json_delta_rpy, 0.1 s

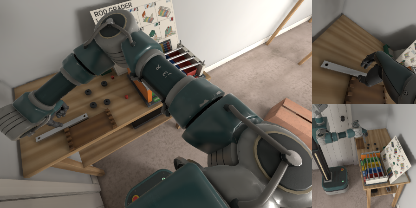R 512 164 61, 0 -1 -100, 97 -22 0, 28, tips 15 26 124, 24 68 125, 6 68 125, -10 41 67, -21 39 60. Base. Head -32 59. Camera 112 -36 564, 44 -28 -85, -53 -85 0

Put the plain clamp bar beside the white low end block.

{"arm": {"position": {"x": -0.2, "y": 8.8, "z": -4.4}, "rotation": {"roll": 0.0, "pitch": 0.1, "yaw": 3.2}}}
